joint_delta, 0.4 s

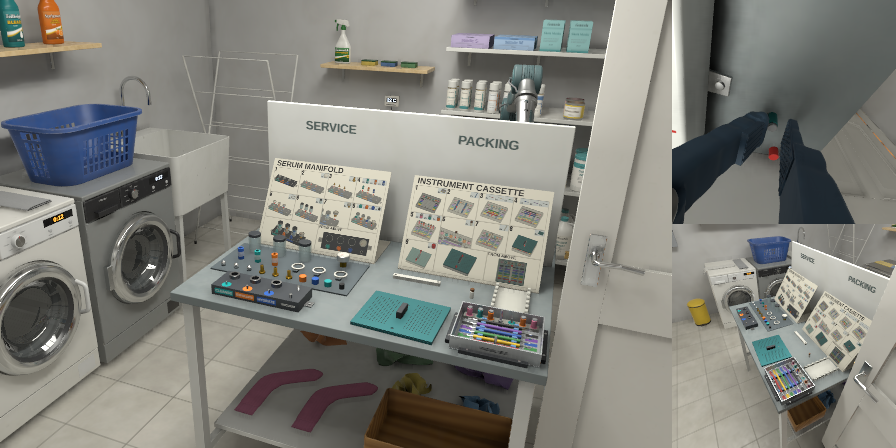R joints 11 57 78 21 27 -15, 756 -96 45, 33 10 -94, 19 97 17, 19. Torso joints 267. Base. Camera 2561 -642 786, -93 -5 -37, -6 100 2

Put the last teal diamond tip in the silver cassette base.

R469610231302812598500 B500500500
